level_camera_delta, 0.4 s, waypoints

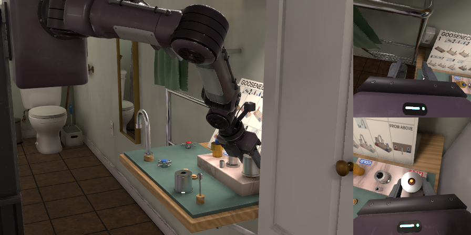R 212 423 1217, 47 78 42, 67 0 -74, 49. L -3 173 1735, 58 75 32, 49 0 -87, 53. Base. Camera 522, 0 23 97, 100 1 0

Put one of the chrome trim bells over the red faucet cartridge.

R500507500500500500490 L500500500 B500500500
